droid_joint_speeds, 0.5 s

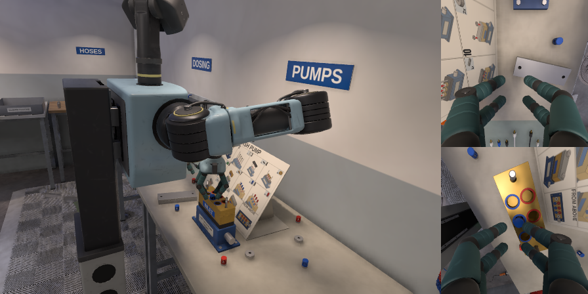R joints 101 17 -110 133 -94 71 -45, 243 -18 970, 0 0 -100, 94 -34 0, 22, tips 19 -19 131, 19 19 131, -19 19 131, -19 -19 131. L joints 90 79 -112 139 -107 76 -119, 311 255 935, 0 0 -100, -100 1 0, 27, tips 19 22 131, 19 -22 131, -19 -22 131, -19 21 131. Torso joints 745. Base. Camera -144 -723 1410, 48 82 -32, 87 -49 5

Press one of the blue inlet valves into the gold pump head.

[-0.02, -0.03, -0.02, 0.00, -0.04, -0.01, 0.03, 0.80, 0.000, 0.000, 0.000, 0.000, 0.000, 0.000, 0.000, 0.000, 0.000, 0.000, 0.000, 0.000, 0.00, 0.00, 0.00, 0.00, 0.00, 0.00, 0.00, 0.75, 0.000, 0.000, 0.000, 0.000, 0.000, 0.000, 0.000, 0.000, 0.000, 0.000, 0.000, 0.000, 0.000, 0.000, 0.000, 0.000]
